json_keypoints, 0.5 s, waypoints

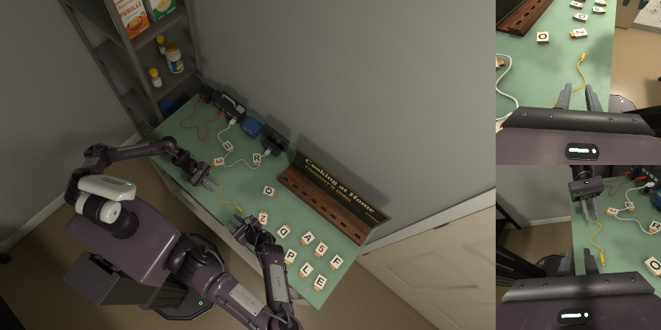R 303 -197 153, 19 79 -59, 97 -23 0, 21. L 402 -24 75, 0 -76 -65, -100 0 0, 27. Base. Camera 58 -383 1389, 36 20 -91, 52 -85 2
{"right": {"points": [280.3, -291.7, 223.1, 282.9, -192.5, 152.7, 322.5, -201.9, 152.6]}, "left": {"points": [401.8, 67.4, 152.5, 378.6, -24.1, 74.8, 425.4, -24.1, 75.0]}, "base": [0.0, 0.0, 0.000]}

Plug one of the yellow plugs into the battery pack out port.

{"right": {"points": [279.4, -291.5, 223.6, 282.0, -192.3, 153.1, 321.6, -201.7, 153.1]}, "left": {"points": [419.3, -42.8, 127.9, 376.1, -128.3, 51.8, 421.8, -138.5, 51.8]}, "base": [0.1, 0.1, 0.000]}
